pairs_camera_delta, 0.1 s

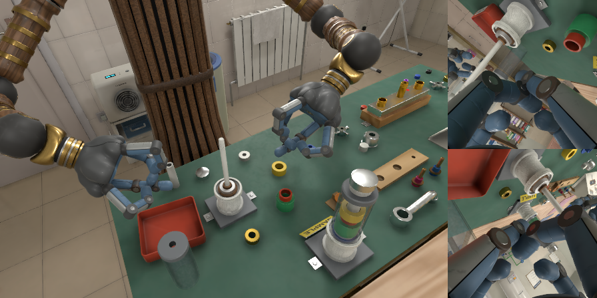R -129 78 597, 86 36 37, 52 -65 -55, 14, tips 0 0 179, -2 0 139, 0 34 132, -34 0 133. L 134 2 644, -61 78 13, 58 33 74, 15, tips 0 1 179, -19 0 146, 0 -34 132, -34 0 132. Base. Camera 601, -10 -74 -67

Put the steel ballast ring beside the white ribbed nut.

R: position x=+37 y=+4 z=+23 rotation rx=+0.0 ry=+0.0 rz=+0.0 thumb thumb_x=+0 thumb_y=+0 thumb_z=+0 index index_x=-8 index_y=+0 index_z=-1 middle middle_x=+0 middle_y=+0 middle_z=+0 ring ring_x=+0 ring_y=+0 ring_z=+0 | L: position x=-35 y=+26 z=+10 rotation rx=+0.1 ry=+0.1 rz=-0.1 grip=-1 thumb thumb_x=+0 thumb_y=+0 thumb_z=+0 index index_x=+1 index_y=+0 index_z=+2 middle middle_x=+0 middle_y=+0 middle_z=+1 ring ring_x=+0 ring_y=+0 ring_z=+0 | base forward=+0 left=+0 turn_left=+0.0
